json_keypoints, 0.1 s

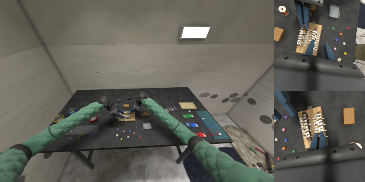R 734 63 63, -3 50 -87, 100 6 0, 7. L 659 134 103, 4 -59 -81, -100 -6 0, 32. Camera 149 3 771, 79 0 -61, 1 -100 0
{"right": {"points": [737.7, 3.1, 166.9, 720.6, 62.4, 63.1, 747.2, 64.0, 63.1]}, "left": {"points": [654.0, 204.5, 200.2, 633.1, 132.3, 103.2, 685.0, 135.6, 103.4]}}

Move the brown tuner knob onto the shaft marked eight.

{"right": {"points": [737.8, 3.5, 164.6, 712.2, 61.8, 60.6, 755.8, 64.5, 60.5]}, "left": {"points": [653.9, 204.4, 200.6, 632.9, 132.2, 103.6, 684.8, 135.5, 103.8]}}
